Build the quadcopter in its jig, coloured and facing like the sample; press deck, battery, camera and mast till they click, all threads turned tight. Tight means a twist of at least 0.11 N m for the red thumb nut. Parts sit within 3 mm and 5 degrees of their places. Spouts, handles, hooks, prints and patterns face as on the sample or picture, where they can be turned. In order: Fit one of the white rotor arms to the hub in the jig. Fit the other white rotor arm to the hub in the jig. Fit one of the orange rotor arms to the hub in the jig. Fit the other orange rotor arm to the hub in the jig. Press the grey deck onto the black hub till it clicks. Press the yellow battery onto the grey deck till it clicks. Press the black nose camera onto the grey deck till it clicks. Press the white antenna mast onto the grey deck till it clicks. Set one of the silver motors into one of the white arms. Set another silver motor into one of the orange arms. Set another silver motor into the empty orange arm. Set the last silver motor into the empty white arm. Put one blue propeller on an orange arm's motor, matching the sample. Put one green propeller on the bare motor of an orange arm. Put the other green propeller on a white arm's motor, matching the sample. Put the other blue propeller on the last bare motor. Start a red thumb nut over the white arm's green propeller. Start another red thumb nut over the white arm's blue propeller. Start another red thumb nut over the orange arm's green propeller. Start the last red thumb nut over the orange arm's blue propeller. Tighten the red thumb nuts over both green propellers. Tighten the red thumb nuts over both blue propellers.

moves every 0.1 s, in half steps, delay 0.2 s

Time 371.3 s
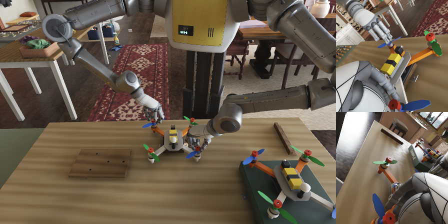C537 R475663446500600499599500483031t515527634i526574635m506574635r489544571e389553454 L525663397500600499574500433013t516463634i526435635m506434634r489456562e614566367

R503496500503394500500e558482405 L501496504502604496500t500483494r500499499
R504496499503392500500e558504423 L501498504503604498500t500484495i498507498m500507498r500498499
R503498498502392503500e563518429 L499498506503606498500t500485495i498506498m500506497
R502500499502394503500e567520431 L499498506500606497500t499487496
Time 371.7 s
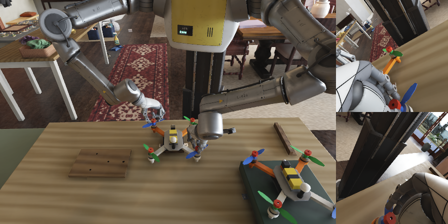C537 R475663446501600499582499558031t515527634i526574635m506574635r489544571e400550436 L524663397499600499509499400013t516463634i526434635m507433635r489454561e590558360

R500498500501398502500 L498498504499602496500t499487496i499506498
R503498500501410502500 L498498504499588496500t499487496m500506498
R504498502500430503500 L500498503499568498500t499486496i499507498
R504498499500460503500 L502498503499538498500t499486496
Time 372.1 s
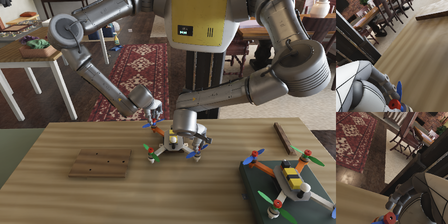C537 R474663446501600500521500598031t515527634i526574635m506574635r489544571e415551421 L524663397500600500440500420014t516463634i525434635m507433635r489453560e570558360

R503498500 L501498504499514498500t499486496
Lt499488496i499506498
Lt498489496
Lt498490497m500505498
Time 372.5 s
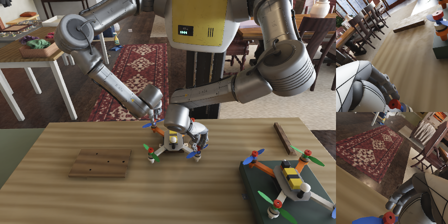C537 R475663446500600500504500600031t515527634i526574635m506574635r489544571e421551417 L524663397500600500427500431014t516463634i526434635m507433635r489453560e566558361

Lt498490497i499505498
Rt500501500i500499500 Lt498491497i499504498m500504498
R504498502500496500500t501505500i500495500m501496500 Lt499496499i500501500m500502500
R504498502500494500500m501493500 Lt500500499i500500501m500499500
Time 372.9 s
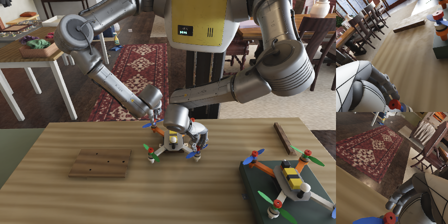C537 R475663446500600500504500600031t515527634i526574635m506574635r489544571e421551417 L524663397500600500427500431014t516464634i526434635m507433635r489453560e566558361

R504498502500496500500t501504500i500495500m500496500 Lt500501500i500499500
R502500503t501504500i500495500m500496500 Lm500499500
Rm500496500 L501498502500498500500t500501500i500499500m500499500
R501498502500502500500t501504500 L501498502500496500500t500502500i500497500m500497500
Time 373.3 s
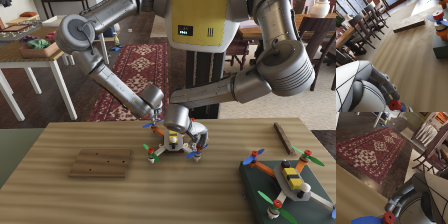C537 R475663446500600500501500600020t516532634i526568635m507569635r489544571e422551416 L524663397500600500427500431017t516466634i526432635m507432635r489453560e566558361

R501498502500516500500t500504499i499498499m500499499 L501498502500482500500t499507500i500493500m500493500r500501503e510498498
R501500502500536500500t501509497i499496498m500498498r500500497 L501498502500464500500r500501505
R500500503500562500500t501509497i499495498 L503498500500438500500i500497500m500497500r500501506
R500498503500582500500t501511496i499493498m499496498r500500497 L504500502498418501500r500501506e579504494
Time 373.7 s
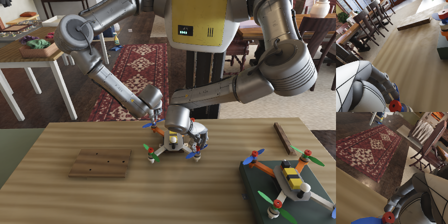C537 R475663446500600501514499599016t516534634i526566635m507566634r489544570e418552419 L524663397501600500438500422029t515471634i526426635m507426635r489454563e569558361

R500498503500596500500t501512496i499492498m499495498r500500497 L504498502500402503500r500501505
R500498503497606500500t501514496i498491498m499494498r500500497 L504498502500394503500r500502504e603500501
R501498502497608500500t501516495i498490497m500493498r500500497 L504498502501392502500
R501498502499608498500t501517494m500493497r500501497 L504500502500390503500r500501502
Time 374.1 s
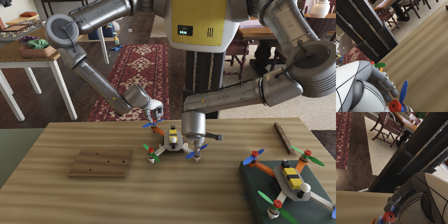C537 R475663446499600501574500567014t516536633i526566635m506566634r489544566e401553436 L524663397501600499502499400031t515472634i526426635m507425635r489456570e588558360

R501500502499606498500t501518494i498488496m500492497r500501497 L504500502500394503500e613526528
R501500502497600500500t501518494r500501497 L503498505500398503500e631566555
R504498502499600498500t501518494 L503498505501398504500
R506496501499602498500t501518494r500501498e483522541 L503498505499398506500
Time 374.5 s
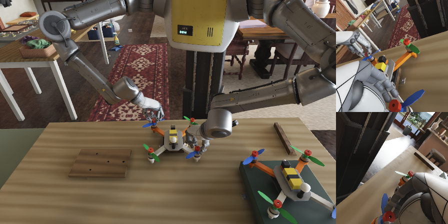C537 R475663446500600501600500496013t516536633i526565635m506565634r489545562e391551449 L524663397502600499573498431031t515473634i526426635m507425635r489457572e612564366

R503498500497604500500t501519494m500494498e469562595 L503500505498394504500
R500500503498608501500t501519494i498490497r500501499e470598641 L501500504497390502500
R498500504498608501500t500518494m500496498e488616650 L500500503496390501500
R496500505497606502500t500517494i499492497m500496498 L501500502496390501500
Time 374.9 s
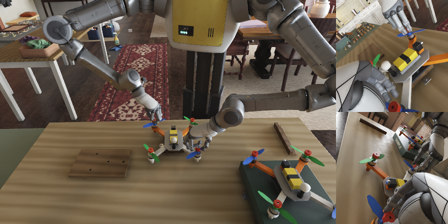C537 R475663445501600501576500434013t516535634i525564635m507564634r489546560e388557458 L525663398501600501600499492031t515473634i526426635m507425635r489457572e631586386

R498502501497594502500t500514495i499492497m500496498 L504500499496402501500
R500500500497576502500t499512496e537586542 L503500498496422501500
R502500499497550502500t499512496 L502500499496450501500
R503500500t500515495i498491497m500495498 L500500500497478500500
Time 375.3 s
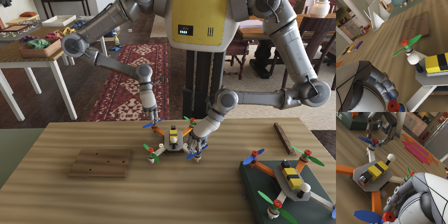C537 R474663446501600501507501400014t516536634i526565635m507565634r489546560e390583484 L525663398500600501575499566031t515473634i526426635m507425635r489457572e631616426

Rt500516495m500494498 L501500502
Rt500518495i498490497
R503498500500500500500t500518494
Rt500518494
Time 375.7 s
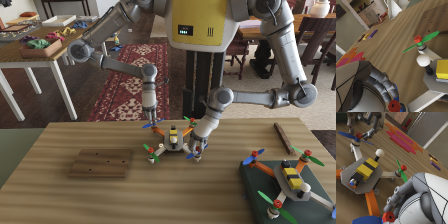C537 R475663446500600500498500400013t516536634i526565635m507565635r489546560e392587486 L525663398500600500568500573031t515473634i526426635m507425635r489457572e629619430

Rt499515495i498491497m499495498
Rt499513496i498492497
Rt500506498i499496499m500498499 L500498500500504500500t501497500i500503500m500504500
Rt500501500i501500500m501500500 L502498499500508500500t501495500i500504500m500505500
Rt500499500i500501500m501501500 L502500499500508500500i500504500m500505500
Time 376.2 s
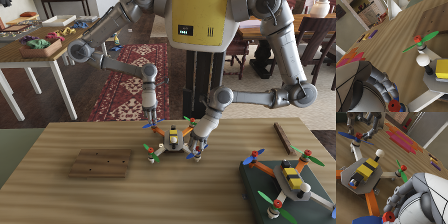C537 R475663446501600500498500400014t516535634i526565635m506565635r489546560e392587486 L525663398500600500569500572029t515472634i526427635m507426635r489457572e629619429

Lt501496500i500504500m500505500
Ri499501500m500501500 Lt501497500i500504500m500505500
Rt500499500i500502500m500502500 Lt501497500i500504500
R501500502500488500500t499495500i500506500m500506500r500499501 L501498502500512500500t500497499i499501500m500501499
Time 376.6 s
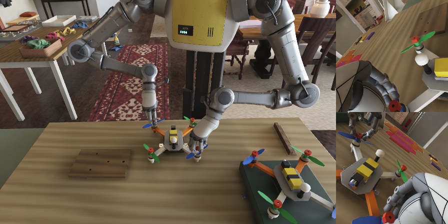C537 R475663446501600500498500400017t516533634i526567636m507566635r489546560e392587486 L525663397500600500571500570018t516467634i526432635m507433635r489457572e630618428

R502500503500470500500t499492500i500509500m500509500r500498505 L501498502500530500500t500492498i499502499m500503498r500500497
R501498502500446500500t499495500i500506500r500499506e473440472 L502498499500554500500t500492498m500504498
R503498500500424500500i500502500m500503500r500499506 L500500500500578500500t500491497i500504498m500505498r500500497
R500498500500406500500r500499506e471404442 L500500500500594500500t500489497i500504499m500506498r500500497
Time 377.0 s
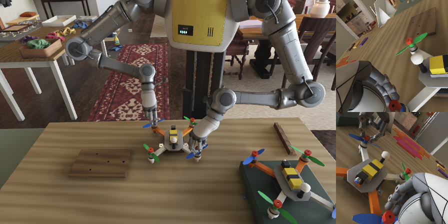C537 R475663446500600500519500402032t515527634i526575636m507574635r489545564e389580483 L525663397501600499585500553016t516465634i525434635m507433635r489457569e633612419

R500498500500396500500r500499505 L500498500503604500500t501487496i499505499m500507497r500500497
R498498501502396499500e493410414 L500498500503606500500t501485495i499505499m499508497r500500497
R497498502502400499500 L500498500503600500500t501483494i499506498r500500497
R497498502503402500500 L500496500504598499500t501482494m500508497r500499497
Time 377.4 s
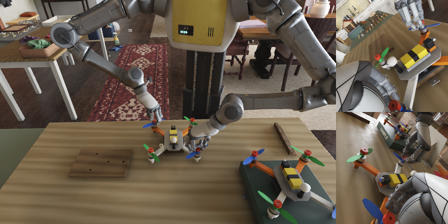C537 R475663446500600499580500440032t515527634i526574636m507575635r489544571e385562468 L524663397501600498598499481014t516465634i525435635m507434635r489457566e632587388

R498496501503404500500 L500496500503596498500t501482494r500499497
R498496501503404500500 L500498497500596497500t501481494i499507498m500509497r500499497e346384410
R501498502503400500500 L499498498500600497500t501481494r500499498
R503498500503394500500e568482398 L501496504503606498500t501482494
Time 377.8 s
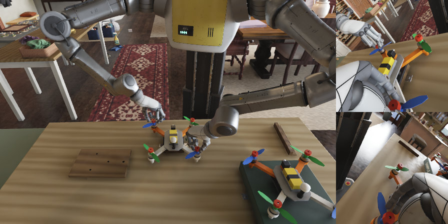C537 R475663446500600499600500507032t515527634i526574636m507575635r489544571e392551448 L524663396500600498562499421013t516464633i526435635m507434635r489455562e606559363

R504496499503392500500e562502422 L499498506503608498500t501482494m500510496r500498499
R503498500501394502500e558522440 L499498506502608496500t500482494
R501500502502394503500e569524435 L498498504500610497500t500483494
R500500500502398503500 L498498504499604496500t500484494m499509496
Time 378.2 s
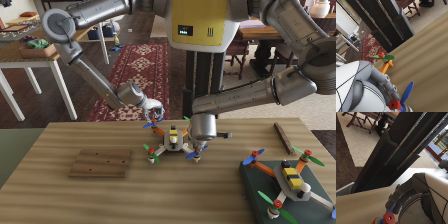C537 R475663446501600500565499576032t515527634i526574636m507575635r489544571e404550430 L524663396499600499488499401013t516464633i526435635m507434635r489453560e583557359

R503498498501414502500e570512443 L498498504499586496500t500484494
R504498499500436503500 L500498503499564498500t500484495i498507498
R504500502500466503500e529512482 L500498503499536498500t500483494
Lt500483494i498508497m500510496
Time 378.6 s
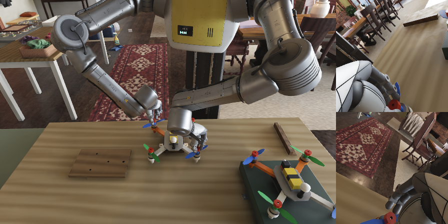C537 R475663445501600500508500600032t515527634i526574636m507575635r489544571e418552419 L524663396500600500431500427013t516464633i526435635m506434635r489453560e566557361

Lt500486496i499507498m500508497
Lt499489497i499505498m500507497
R502498503500500500500t500502500i499497500m500499500 Lt499492498i500504499m500505498
R504498502500496500500t501504500i499494500m500495500 Lt500497499i500501499m500501499
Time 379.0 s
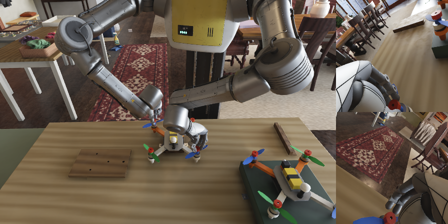C537 R475663446500600500503500600032t515527634i526574636m507575635r489544571e420553418 L524663396500600500427500431014t516464634i525435635m506434635r489453560e564557361

R505498504500494500500t501504500m500492500 Lt500500499i500499500m500499500
R504498502500496500500t501504501i500494500m500496501
Rt501503500i500496500m500496500 Lt500500499i499499500m500499500
R501500502t501504500m500497500 L501500502500498500500t500501500
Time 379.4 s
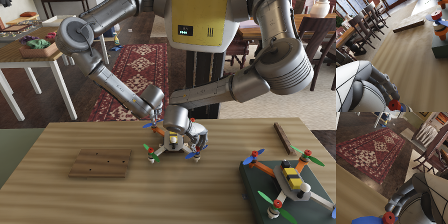C537 R475663446500600501500499600021t515531634i525568636m507568635r489544571e421553417 L524663396500600500427500431017t516466633i526433635m506433635r489453560e564557361

R501500502500504500500i500498499m500498499 L501500502500494500500t500503500i500496500m500497500
R501500502500522500500t501508497i499495498m499497498r500500498 L502498503500478500500t499506501i500493500m500493500r500502504
R500500503500542500500t501509497r500500497 L502498503500458500500i500492500r500503507
R500498503500566500500t500508497r500500497 L502498503498432501500i500496500m501496500r500503507e560502492
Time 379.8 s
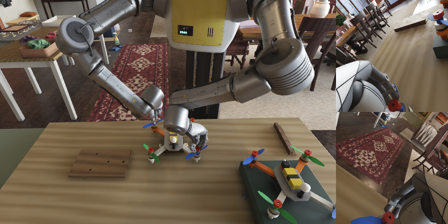C537 R475663446500600501507499600016t516534634i526567635m507566634r489544571e419553419 L524663397501600500433500426023t515469633i525430635m506429635r489454561e566557361

R500498503499586498500t500509497i499494498m500497499r500500497 L502498503500412503500t500502500r500501506
R500498503499598498500t500511497i499492498m500496499r500500497 L501498502500400503500t500501500r500500504e594500495
R500498503498606501500t500513496i499491497m500495498r500500497 L504498502501392502500r500500503
R500498503498608501500t501515496i499490497m500494498r500501497e431498593 L503498500501390502500e599494506
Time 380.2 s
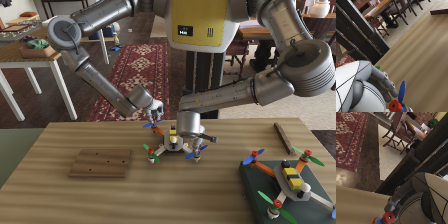C537 R475663446500600501562499579015t516535633i525566635m506565634r489544566e403555434 L524663397500600499487499401031t515472634i525425635m507425635r489456569e582558359

R500500503499606498500t501517495r500501497 L504500499498390501500
R501500502499598498500t501518494i498490496m500494497r500501497 L504500502500400503500e610528528
R502498503499592498500t501519494i497488496m500492497r500501497 L501498509501408504500e642592564
R505498504499592498500t501518494e500484493 L505498507501406504500e651630600
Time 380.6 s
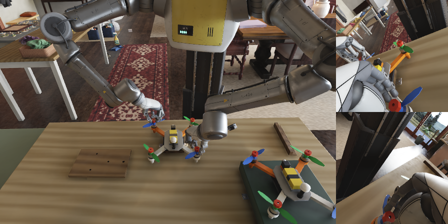C537 R475663446500600501599500513013t516536633i526566635m507564634r489545562e391553449 L524663396502600499562498421031t515473634i525425635m507425635r489457571e604558362

R508496501499598498500t501519494r500501499e491514521 L507500503498400504500e635642630
R503498500497602500500t501519493r500501499e469556588 L504500502497394502500
R497500502497606502500t501519494i499490497m500495498e464594640 L501500504497390502500
R498502504497608502500t501518494i499492497m500497498e481620660 L500500503494388502500
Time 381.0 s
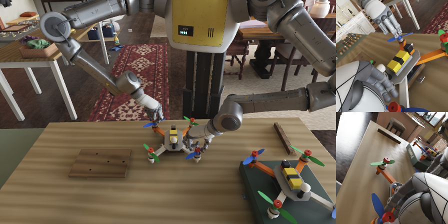C537 R476663446501600501583500444013t516534634i525564635m507563634r489546560e388556456 L524663397502600501598499483031t515473634i525425635m507425635r489457571e631587387

R498502504498608501500t500516495i499493498m500497499 L500500500494388502500
R498500501498596501500t500514496 L503500498496400501500
R502500499497578502500t500513496 L504500499496418501500
R502500499498552504500t500512496 L502500499497446500500
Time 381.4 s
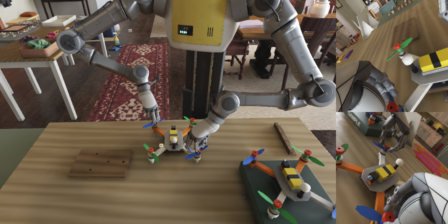C537 R475663446501600501528501404014t516535634i526566635m507564634r489546560e387574478 L524663398500600501586499551031t515473634i525425635m507425635r489457571e634609414

R504500502498524501500t500512496i498493498m499496498 L501500502497474500500
R504500502498506501500t500511497
Rt499510497i498494498m500497499
Rt500513496i498492497m500496498
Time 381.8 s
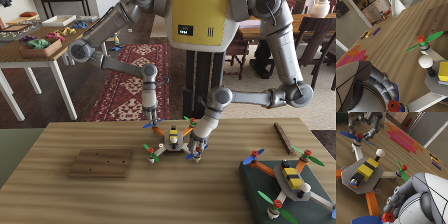C537 R475663446501600501497501400014t516535634i526565635m507564634r489546560e392587486 L524663397500600500564500576031t515473634i525425635m507425635r489457571e627621433

Rt500514496
Rt500511497i499494498m500497499 Lt500499500m500502500
Rt500504499i500498500m500499500 L502498499500506500500t501496500i500503500m500505500
Rt500499500i500501500m500501500 L502498496500510500500i500507500
Lt501496500i500509500m500505500
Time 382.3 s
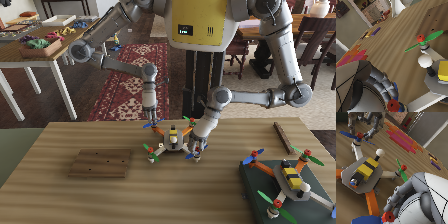C537 R475663446500600500497500400014t516535634i526566635m507564634r489546560e393588487 L524663397500600500565500576030t515472634i525426635m507426635r489457571e627621432

Rt500499500i500501500m500501500 L502500499500502500500t500497500i500503500m500505500
R501498502500498500500t500499500i500501500m500501500 Lt500497500i500503500
R501498502500496500500t500497500i500503500m500504500 L501498502500504500500t500497500m500503500
R501500502500480500500t499494500i499508500m500509500r500499503 L501498502500520500500t500501500i500499500m500501500
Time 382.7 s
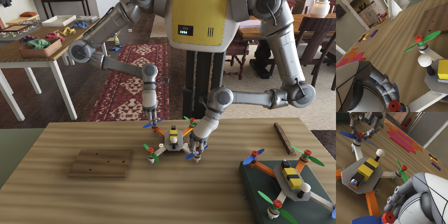C537 R475663446500600500497500400018t516533634i526567635m507566634r489546560e393588486 L524663396500600500568500573019t516467634i525433635m507433635r489457571e628620431

R501500502500460500500t499495500m500508501r500499505e477454477 L500498500500540500500t500494498i500501499m500503498r500500499e528462439
R503498500500434500500i500504500r500499507 L500498500500564500500t501488496i499504498m499506497r500500497
R502498499500412500500r500499506e465406446 L500500500500586500500t501483495i499507498m499508496
R501498502500398500500r500499505 L501500502503600500500t501483494i499508498m499509496r500500497
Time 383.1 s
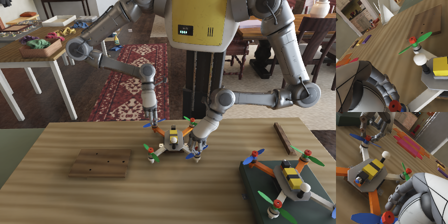C537 R475663446500600500519500402031t515527634i525574636m507574635r489545564e388579482 L524663397501600499582500557016t516466634i525434635m507434635r489457570e633612419

R500498503502390499500r500499504e486402417 L501498502503608500500t501482494m500509496r500500497
R497498502503392498500r500499503 L501496502503606500500t501482494m500509497r500500497
R497496502503398498500 L501496502504600499500t501482494r500500497
R498496501502414499500 L503496500504598499500t501482494r500499497
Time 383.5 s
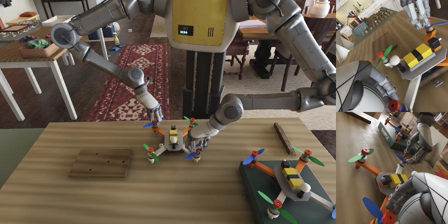C537 R475663446499600499581500442032t515527634i526574635m507574635r489544570e385560466 L524664396500600498599499486013t516465633i525435634m506435634r489457566e631586386

R498498501503434500500 L503498500503596498500t501482494r500499497
R500498503503456500500 L502498499500598497500t501482494r500499497e356404423
R500498503502478499500 L500496500500604497500t501482494i499507498r500499498
L501496504503610498500t500483494m500509496
